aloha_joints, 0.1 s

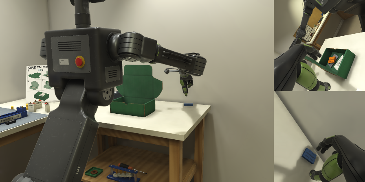R joints 69 39 -73 72 53 -52 16, 663 -253 891, 10 -16 -98, 95 31 4, 56, tips 15 12 124, 24 82 126, 6 82 126, -10 40 66, -22 39 59. L joints 74 41 -60 61 130 -104 -102, 495 205 1027, -2 -41 -91, 59 73 -34, 73, tips 14 -3 125, 24 -90 126, 7 -90 126, -10 -40 66, -22 -39 59. Torso joints 427. Base. Camera -774 -676 1184, 87 47 -18, 47 -88 -3
[1.299, 0.710, -1.051, 1.070, 2.267, -1.818, -1.772, 0.76, 0.014, -0.003, 0.125, 0.024, -0.090, 0.126, 0.007, -0.090, 0.126, -0.010, -0.040, 0.066, -0.022, -0.039, 0.059, 1.204, 0.673, -1.270, 1.248, 0.921, -0.912, 0.287, 0.58, 0.015, 0.012, 0.124, 0.024, 0.082, 0.126, 0.006, 0.082, 0.126, -0.010, 0.040, 0.066, -0.022, 0.039, 0.059, 0.427, 0.000, 0.000, 0.000]

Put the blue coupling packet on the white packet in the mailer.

[1.298, 0.711, -1.051, 1.073, 2.268, -1.817, -1.770, 0.76, 0.015, -0.003, 0.125, 0.024, -0.091, 0.126, 0.007, -0.090, 0.126, -0.010, -0.040, 0.066, -0.021, -0.038, 0.059, 1.187, 0.576, -1.269, 1.061, 0.918, -0.829, 0.225, 0.58, 0.015, 0.011, 0.125, 0.024, 0.083, 0.126, 0.006, 0.083, 0.126, -0.010, 0.040, 0.066, -0.021, 0.039, 0.059, 0.426, 0.000, 0.000, 0.000]
